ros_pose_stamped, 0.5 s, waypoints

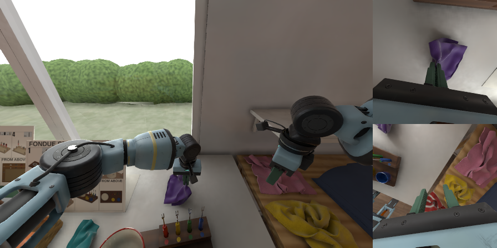R 452 -266 259, 10 0 -99, 71 -70 7, 40. L 560 2 81, 4 4 -100, 0 100 4, 3. Base. Head 0 29. Camera 193 0 576, 88 0 -48, 0 -100 0
right_pose: {position: {x: 0.4515, y: -0.2662, z: 0.2587}, orientation: {x: 0.920, y: 0.388, z: 0.046, w: 0.020}}
right_gripper: {position: 0.0405}
left_pose: {position: {x: 0.5595, y: 0.0016, z: 0.0805}, orientation: {x: 0.000, y: 1.000, z: 0.022, w: 0.019}}
left_gripper: {position: 0.0028}
base: {forward: 0.0000, left: 0.0000, turn_left: 0.000}
head: {pan: 0.000, tilt: 0.500}

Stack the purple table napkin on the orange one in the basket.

right_pose: {position: {x: 0.4504, y: -0.2671, z: 0.2587}, orientation: {x: 0.922, y: 0.383, z: 0.044, w: 0.022}}
left_pose: {position: {x: 0.5595, y: 0.0216, z: 0.1305}, orientation: {x: 0.002, y: 0.999, z: 0.029, w: 0.016}}
left_gripper: {position: 0.0000}
base: {forward: -0.0004, left: 0.0003, turn_left: 0.000}
head: {pan: 0.003, tilt: 0.500}
